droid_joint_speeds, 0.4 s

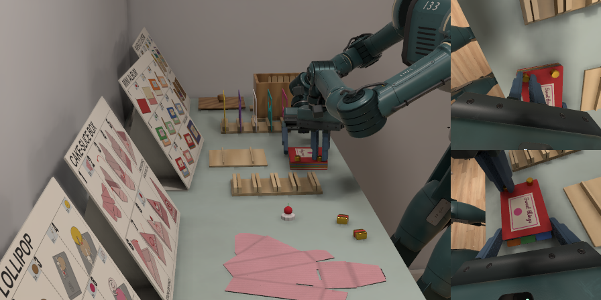R joints 32 58 -58 110 -83 47 -59, 379 -127 19, 5 75 -66, 100 -7 1, 94. L joints 61 13 -82 103 -118 97 149, 357 -16 36, 1 1 -100, 89 -46 0, 15. Torso joints 387. Base. Camera 644 1780 597, -3 -96 -29, -100 3 -2

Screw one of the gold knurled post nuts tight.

[0.00, 0.00, 0.00, 0.00, 0.00, 0.00, 0.00, 0.20, 0.07, 0.01, -0.07, 0.00, 0.05, -0.06, -0.50, 0.92, 0.000, 0.000, 0.000, 0.000]
